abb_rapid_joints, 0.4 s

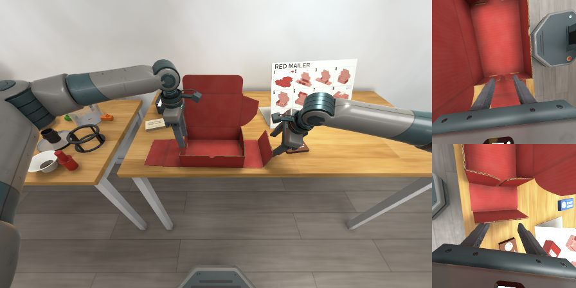R joints 83 55 -88 123 66 -74 -9, 598 -236 59, 38 14 -91, 91 -21 35, 80. L joints 90 33 -89 102 90 -88 -22, 604 132 85, 2 -4 -100, -100 1 -2, 53. Torso joints 620. Base. Head 0 46. Camera 130 -2 546, 69 0 -72, 0 -100 0
T_ROB_R: MoveAbsJ [83.1,54.5,-87.8,122.7,66.2,-73.8,-8.7], vmax, fine, tool0;
T_ROB_R: g_MoveTo 80.0;
T_ROB_L: MoveAbsJ [90.2,33.1,-89.0,101.8,90.3,-88.5,-22.0], vmax, fine, tool0;
T_ROB_L: g_MoveTo 52.8;
Set_torso [619.9];
Set_base [0.0,0.0,0.0];
Set_head [0.0,46.1];

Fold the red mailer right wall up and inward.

T_ROB_R: MoveAbsJ [85.5,51.2,-86.3,126.9,60.6,-77.2,2.1], vmax, fine, tool0;
T_ROB_R: g_MoveTo 89.8;
T_ROB_L: MoveAbsJ [88.9,32.8,-89.9,100.6,90.0,-88.1,-22.8], vmax, fine, tool0;
T_ROB_L: g_MoveTo 55.7;
Set_torso [618.1];
Set_base [0.0,-0.1,0.0];
Set_head [-0.1,46.0];
